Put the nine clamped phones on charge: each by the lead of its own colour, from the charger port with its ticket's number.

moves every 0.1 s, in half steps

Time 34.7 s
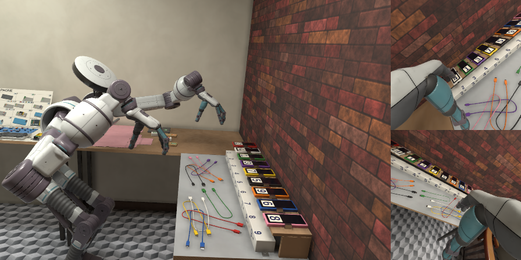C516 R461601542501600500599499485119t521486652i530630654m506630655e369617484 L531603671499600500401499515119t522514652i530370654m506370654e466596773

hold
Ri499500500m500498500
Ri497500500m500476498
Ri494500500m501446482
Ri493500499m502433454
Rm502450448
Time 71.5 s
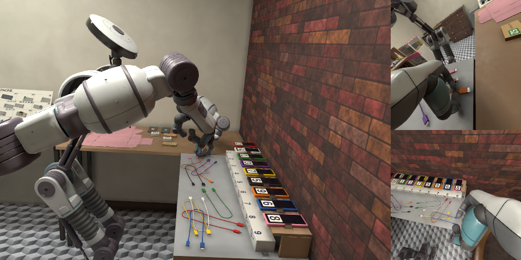C516 R502567473465581548591542496009t524537633i526579635m508554593e397561419 L526672704496600499587504550003t524458633i527424635m509446593e463568747

Li500501500
Li500501500
hold
hold
L500488500
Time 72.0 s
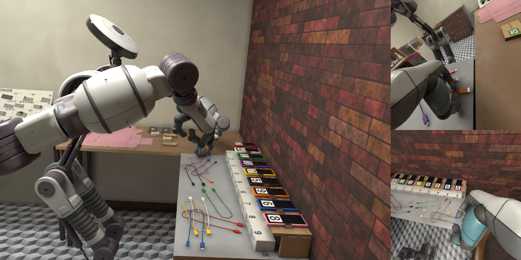C516 R502567473465581548591542496009t524537633i526579635m508554593e397561419 L526672704496600499587504550003t524459633i527425635m509446593e463568747

L500468500
L506450492500504500500
L513442475500510500500
L520452463500520500500
L522474459500530500500e543486474
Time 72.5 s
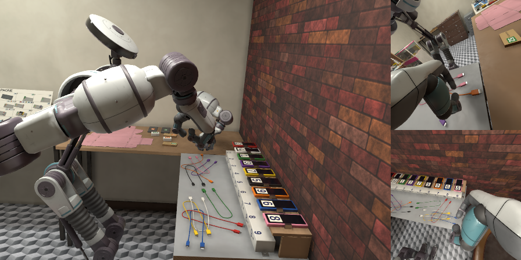C516 R502567473465581548591542496009t524537633i526579635m508554593e397561419 L529660698497600499592503540003t524459633i527425635m509446593e464564747

L522492461500536500500e550490467
L520498465502536500500
L516502467502536502500
L516500469500536500500
L516500469500536500500
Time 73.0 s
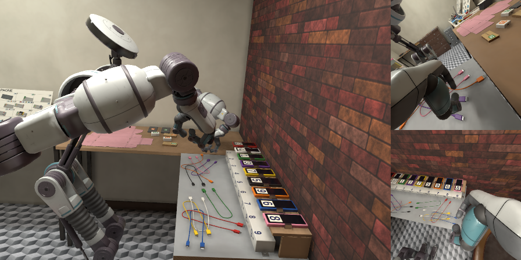C516 R502567473465581548591542496009t524537633i526579635m508554593e397561419 L534659689497600500600503507003t524459633i527425635m509446593e476563738

L516500467500536500500
L518502467502538500500
L518504465502538500500
L520508463500536500500
L520516463500532500500e538498462
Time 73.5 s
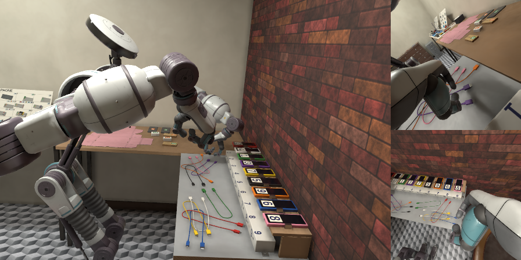C516 R502567473465581548591542496009t524537633i526579635m508554593e397561419 L539661679496600501596504473003t524459633i527425635m509446593e486563729

L516524469500524500500
L509532481
L504528492500502498500
L502516500
hold
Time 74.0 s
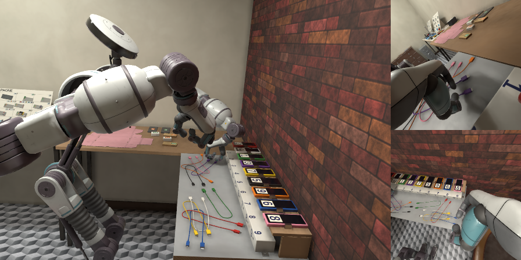C516 R502567473465581548591542496009t524537633i526579635m508554593e397561419 L541667676497600501594503465003t524459633i527425635m509446593e491565724

hold
hold
L504508508502498500500
L507518514502496500500
L507522512
